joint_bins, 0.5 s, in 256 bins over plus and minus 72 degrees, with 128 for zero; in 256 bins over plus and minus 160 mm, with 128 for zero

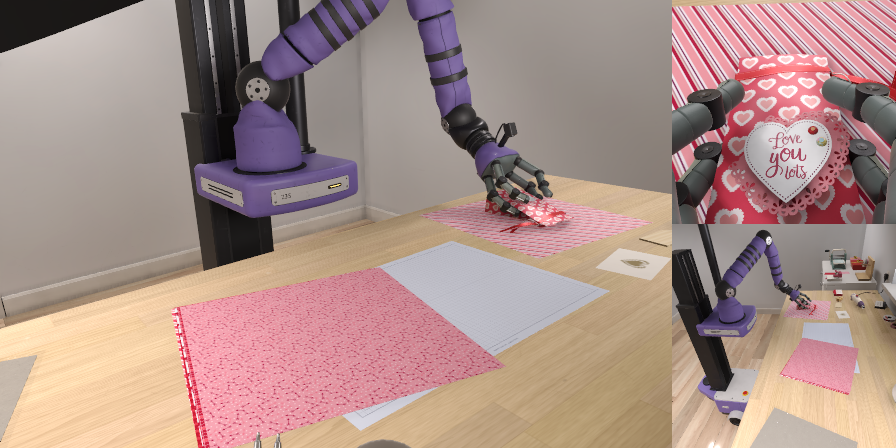R joints -49 48 8 117 -108 55 -110, 504 324 795, 82 -10 -56, -12 -99 0, 45, tips 18 -31 147, 18 31 147, -18 31 147, -18 -31 147. Torso joints 475. Camera 1075 -548 1076, -78 55 -30, 59 81 -5

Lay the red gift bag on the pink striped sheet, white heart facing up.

128 129 128 127 129 128 128 103 128 125 128 128 132 128 128 131 128 128 124 127 128
